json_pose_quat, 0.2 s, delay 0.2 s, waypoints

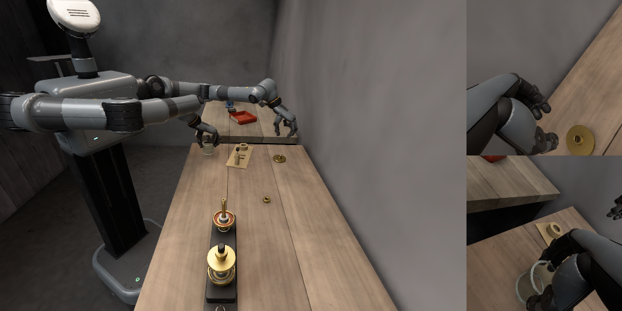R 296 339 60, 1 1 -100, 61 79 2, 49, tips 17 12 124, 26 77 125, 6 77 125, -13 41 58. L 611 507 139, 2 1 -100, -98 -20 -2, 31, tips 17 -23 123, 26 -70 125, 6 -71 124, -13 -40 66. Base. Camera 890 -379 564, -45 72 -52, 84 54 2
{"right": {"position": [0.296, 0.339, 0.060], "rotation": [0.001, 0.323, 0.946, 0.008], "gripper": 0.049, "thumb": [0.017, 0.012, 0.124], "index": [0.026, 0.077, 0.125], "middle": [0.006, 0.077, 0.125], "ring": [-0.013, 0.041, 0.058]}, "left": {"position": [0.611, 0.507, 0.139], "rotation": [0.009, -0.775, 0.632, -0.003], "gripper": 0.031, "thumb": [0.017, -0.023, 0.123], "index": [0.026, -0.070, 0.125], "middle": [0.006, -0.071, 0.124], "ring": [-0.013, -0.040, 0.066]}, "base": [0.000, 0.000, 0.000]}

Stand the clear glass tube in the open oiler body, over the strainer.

{"right": {"position": [0.337, 0.294, 0.110], "rotation": [0.001, 0.326, 0.945, 0.004], "gripper": 0.034, "thumb": [0.018, 0.023, 0.123], "index": [0.026, 0.072, 0.124], "middle": [0.006, 0.071, 0.123], "ring": [-0.013, 0.042, 0.057]}, "left": {"position": [0.611, 0.507, 0.140], "gripper": 0.032, "thumb": [0.016, -0.022, 0.123], "index": [0.026, -0.071, 0.125], "middle": [0.006, -0.070, 0.124], "ring": [-0.013, -0.041, 0.065]}, "base": [0.000, 0.000, 0.001]}
